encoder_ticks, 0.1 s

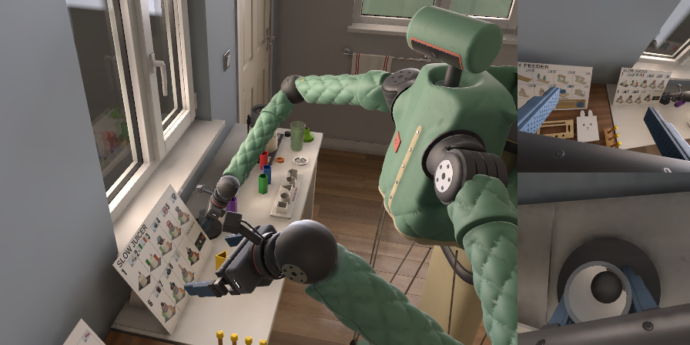R joints 63 54 -100 103 -148 53 79, 763 -322 30, 50 -4 -86, -9 -100 0, 47. L joints 10 74 23 115 -79 72 -6, 662 549 655, 66 -49 -57, -54 -84 10, 110. Torso joints 860. Base. Camera 614 1144 1230, -4 -83 -55, -100 4 1
2768,2666,912,3219,363,2650,2946,47,2163,2889,2310,3353,1145,2868,1983,110,860,0,0,2048

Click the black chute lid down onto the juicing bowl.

2770,2667,914,3223,367,2654,2943,37,2162,2888,2310,3353,1145,2868,1983,110,860,0,0,2048
